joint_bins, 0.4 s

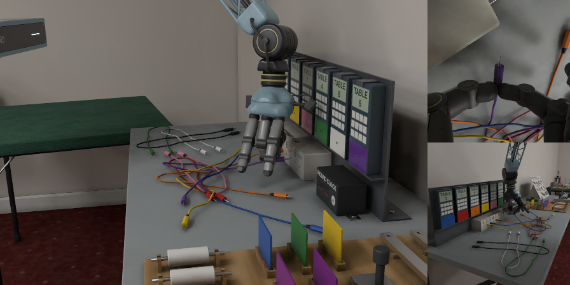R joints -25 70 -40 87 47 44 82, 783 -43 45, -5 -12 -99, -38 -91 13, 0, tips 0 -14 157, 30 100 174, 0 8 160, -30 103 173. Torso joints 627. Base. Camera 705 -1193 411, -5 96 -27, 100 4 -3

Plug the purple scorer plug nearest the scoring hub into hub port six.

128 123 131 142 131 119 120 0 128 129 128 128 126 129 128 128 128 128 128 128 128 128 128 128
